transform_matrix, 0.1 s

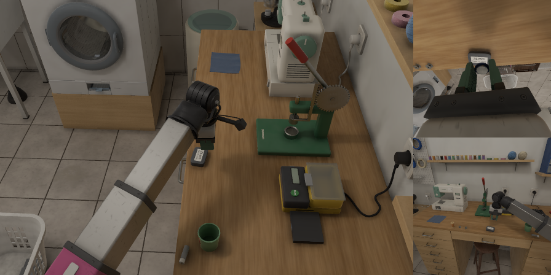R 676 -413 1005, 11 -5 -99, -99 -1 -11, 27. Camera -156 -460 1847, 71 4 -70, 5 -100 -1
matrix: 0.004 -0.994 0.106 0.676 -0.999 -0.010 -0.053 -0.413 0.054 -0.106 -0.993 1.005; gripper: 0.027

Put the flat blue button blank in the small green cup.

matrix: 0.005 -0.996 0.092 0.617 -0.999 -0.009 -0.049 -0.417 0.050 -0.091 -0.995 1.004; gripper: 0.018
